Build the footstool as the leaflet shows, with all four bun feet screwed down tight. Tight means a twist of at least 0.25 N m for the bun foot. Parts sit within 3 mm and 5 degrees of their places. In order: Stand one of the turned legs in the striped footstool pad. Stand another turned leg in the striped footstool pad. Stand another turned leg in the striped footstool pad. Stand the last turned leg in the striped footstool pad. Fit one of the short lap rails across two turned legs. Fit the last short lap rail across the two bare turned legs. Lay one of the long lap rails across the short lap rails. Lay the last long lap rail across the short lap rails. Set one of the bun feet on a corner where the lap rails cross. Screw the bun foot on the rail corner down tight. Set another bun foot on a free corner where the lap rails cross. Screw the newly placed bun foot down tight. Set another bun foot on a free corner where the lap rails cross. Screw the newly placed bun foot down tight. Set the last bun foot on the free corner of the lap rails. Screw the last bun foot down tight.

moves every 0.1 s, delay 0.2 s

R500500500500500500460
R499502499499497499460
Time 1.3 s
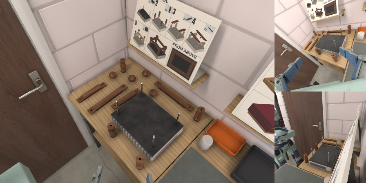C551 R494648294500550587598519489138e435552254

R498505499498493497460
R496510498496488495460
R493515497493482493460
R491518497492477492460
R490519498493474492460
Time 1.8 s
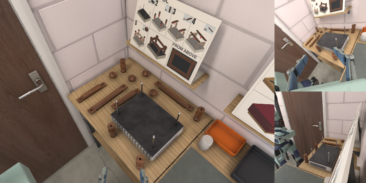C551 R491653293485557581599511511081e439553253

R489519499494472491500
R488518500494471491500
R488516500494472492500
R489515501495471493500
R490514501496471494500
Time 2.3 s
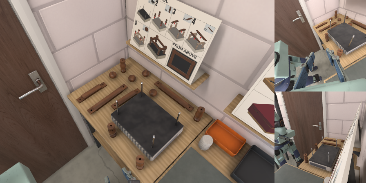C551 R486662292460569560583501555049e448557255

R491514500497471494500
R491514500497470494500
R492513500498470495500e511505509
R494513501498470495500e510505509
R496513500499471495500
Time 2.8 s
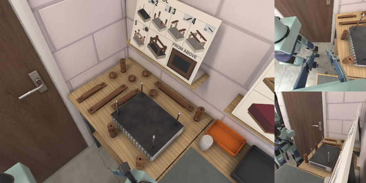C551 R480670293442577527540498592049e455560260

R496512501499471495500
R497512501499470496500
R499512501499470496500
R501511501500470497500
R501511502500470497500
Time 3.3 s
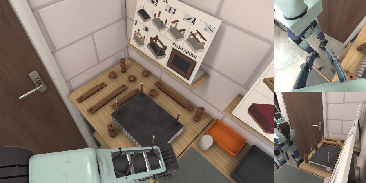C551 R479677293444582492484499599049e459563267

R502511503500470497500
R502511503500470498500
R503511503500470498500
R504510504500470498500e502503512
R505510505499470499500
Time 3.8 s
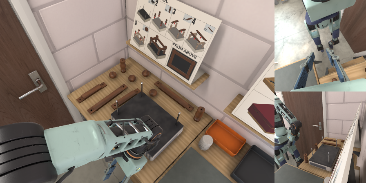C551 R480683295461584463433501574049e461564276

R507509505499470499500
R508509505500469499500
R508508506500470498500
R509507507499470498500
R509507508499470499500
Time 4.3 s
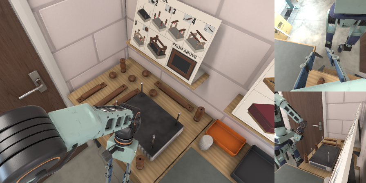C551 R484688298489584447403503524049e461565283

R509507509499470500500
R510506510499470499500e496499506
R511504512499470499500
R512503514499470499500
R512501516498470499500
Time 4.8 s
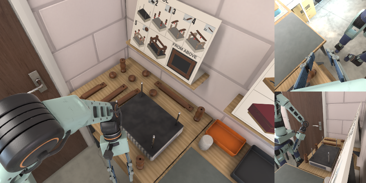C551 R489692303522583448406504467049e458565288

R512500519498469499500
R512499521499470498500
R511498523499470498500
R510497524499470499500e493495496
R507499524498471499500e496497495
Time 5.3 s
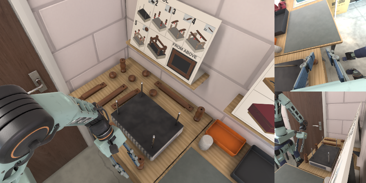C551 R496691313550580466440504420049e454562290

R504503522498473500500
R502508518499480500500
R502512511499487500500
R502512505499493500500
hold
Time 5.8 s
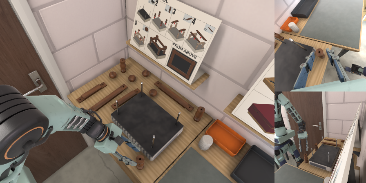C551 R499694324560579487478501402049e454563289

hold
hold
hold
R502507500
R505515500500500501500
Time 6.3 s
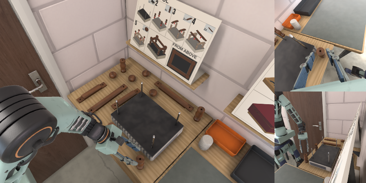C551 R499696324560579488480501402049e456564290

R508524500
R509529498
R508528499
R507523499
R506519499
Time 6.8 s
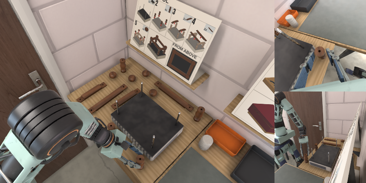C551 R503708324560579488480500402049e466573295

R505514499
R502508499
hold
hold
R500500500500500500460
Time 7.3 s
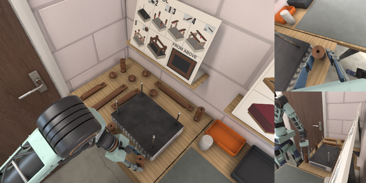C551 R505715323560579488480500402049e471579297

R500500500500500500460e503501497
R500500500500500500460
R500500500500500500460
R500500500500500500490
R500500500500500500490
R500499500500500500490
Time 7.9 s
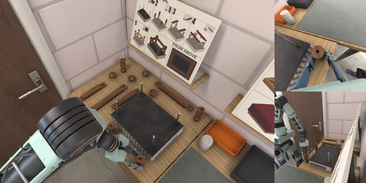C551 R505715323560579488480500402035e472579296

R500493500
R501485500500499500500
R501474501500498500500
R502465502499497500500
R504458504499495500500
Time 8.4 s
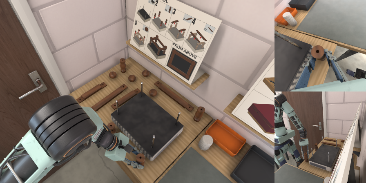C551 R505708323560579489482501402035e467573293

R506454507499493499500
R508452509499492499500
R509454510500491499500
R511454512500489499500
R512456513500489499500
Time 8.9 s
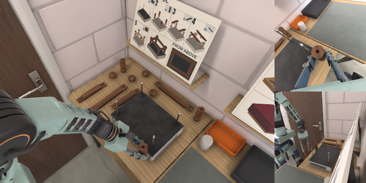C551 R509681328562578498498500400035e446556283

R512463514500490498500
R512470514500491498500
R513476514500492499500
R513481514500493499500
R511492512501495499500e506501497
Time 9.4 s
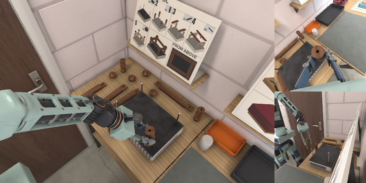C551 R515664335563577508514499401035e432551277

R507503508501496499500
R504505504
hold
hold
hold
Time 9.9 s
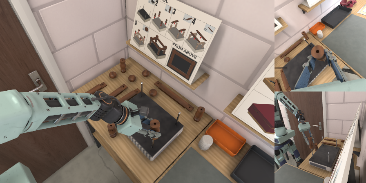C551 R519663339563576513520500402035e435551277

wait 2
R500501500
R499502500501500499500
R499503500502500499500
R500504500
R500505500
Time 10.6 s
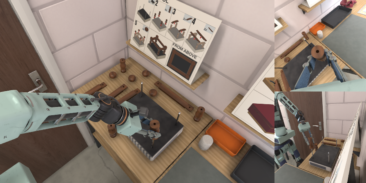C551 R518664338564576514520501402035e435551277

R500505500
R499504500
R498504499
R498505499
R499505500
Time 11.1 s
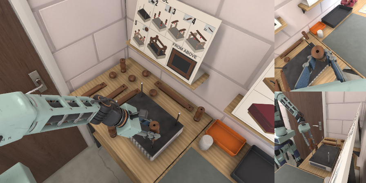C551 R518667338564576514520501402035e437552278

R500506500
R501506500499500502500
R501504500
R500502500500500501500
hold
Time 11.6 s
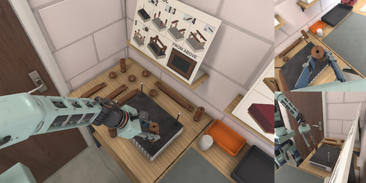C551 R518669338563577513520501402035e440553278

hold
R501507500500499503500
R502515500500499505500
R502526500
R500533501
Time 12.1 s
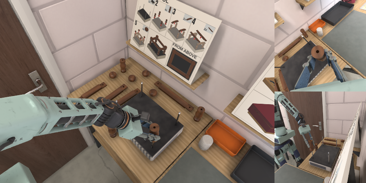C551 R519673338560579514521502402035e443554278

R500538501
R500537500e533521507
R499531500e529519505
R499522500e521515504
R499516501
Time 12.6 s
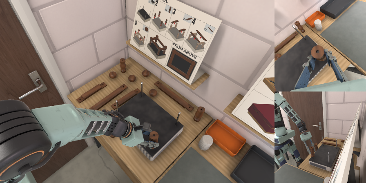C551 R519692338559579514521502402035e459564282

R500513500
R500507500
hold
hold
R499501500500500500526
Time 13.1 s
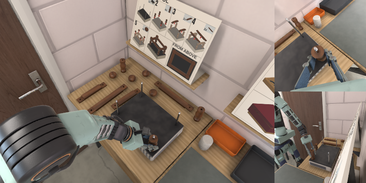C551 R519697339560579514521502402035e464568283

hold
hold
hold
hold
hold
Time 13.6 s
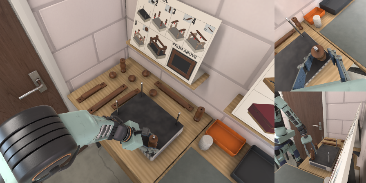C551 R519697339560579514521502402061e464568283

R499496500
R495489499
R488480498
R481472498
R472471500499499501500
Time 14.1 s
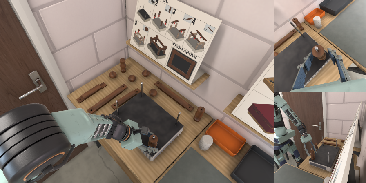C551 R516693338560579514521502402062e459564283

R461476504498498500500
R453483510499498500500
R451492515499497500500
R451500519499496500500
R450505522499496500500
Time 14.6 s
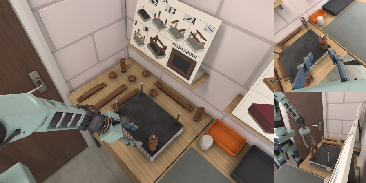C551 R495681342559579515524501403062e440554283

R452509524499496500500e504507519
R453513525499495501500e510511524
R458517525500495501500e514515530
R464521524500495500500
R476524519
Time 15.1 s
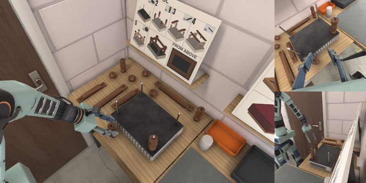C551 R469687355558579519532499405062e442558295

R491522511500498501500
R499515504
R501506501
hold
hold
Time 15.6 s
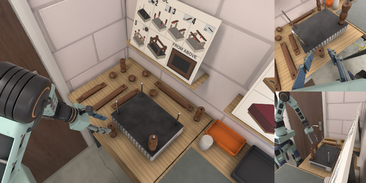C551 R463696361557579521536499407062e448566307

hold
R502507501
R505515502
R508524503501500500500
R509528504
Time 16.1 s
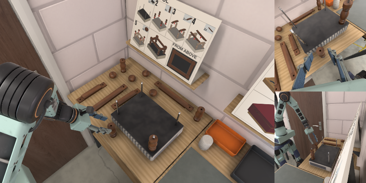C551 R464699361557580521536499407062e451569309

R508527503
R507523503e515523513
R506519502e513520510
R505515501e509515507
R502508501
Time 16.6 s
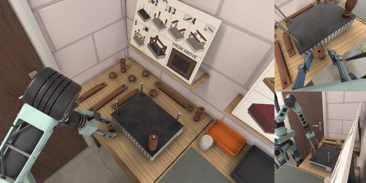C551 R469713363557579522536500407062e459581317

hold
hold
R500500500500500500460
R500500500500500500460
R500500500500500500460
R500500500500500500460
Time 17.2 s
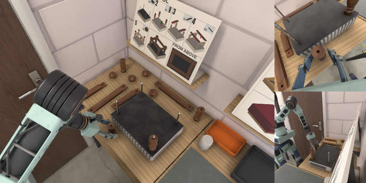C551 R469715363557579522536500407055e460583318

R500500500500500500464
hold
R500499500
R500493500
R500484500
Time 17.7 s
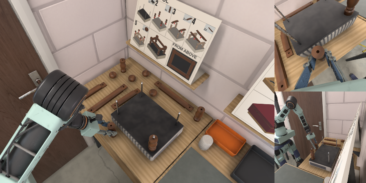C551 R469715363557579522536500407033e460583318

R501473501500499499500
R501464504500498499500
R502457507500497500500
R503453510500496500500
R504452513500494499500e475470467
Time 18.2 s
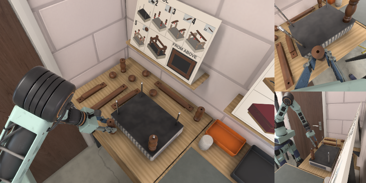C551 R470701365557579523538500408033e452569308

R505453515500494498500
R507454517500494498500
R506458518501493499500
R506464518501494499500
R506471516501495498500
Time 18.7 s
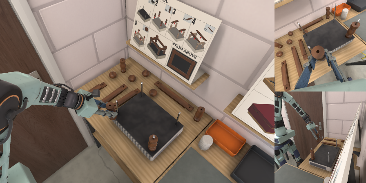C551 R472673374555578531549500413033e438555292

R506477517501495498500
R506481518501495499500
R505492514
R504503510501498499500
R502505506
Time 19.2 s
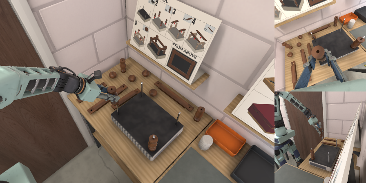C551 R475662382554576536556500417033e435553289

hold
hold
hold
hold
R500501500500499501500
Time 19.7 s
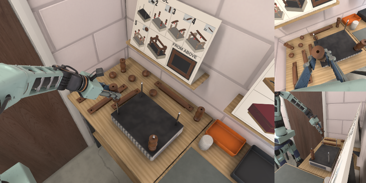C551 R476663384554575537557500418033e436554290

R499503499
R499504499
R499504500
R500505501
R500505500
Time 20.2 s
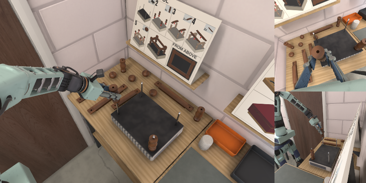C551 R476665384553576538558500419033e437554290

R499505499
R498504498
R498505499
R499506499
R500506500499500501500
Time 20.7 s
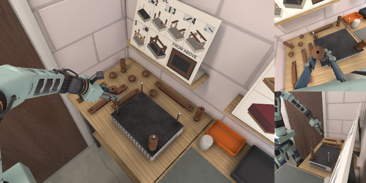C551 R476667383553576538558500419033e438555292

R501505500499500502500e508504501
R501503500
hold
hold
R501505502498500503500
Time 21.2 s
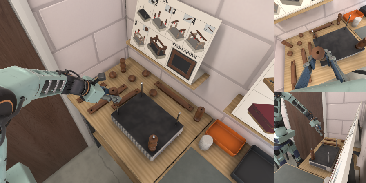C551 R476670384552577538558501419033e441556292

R503512503496500506500
R502524502497500505500
R501533501
R500539500
R499539500
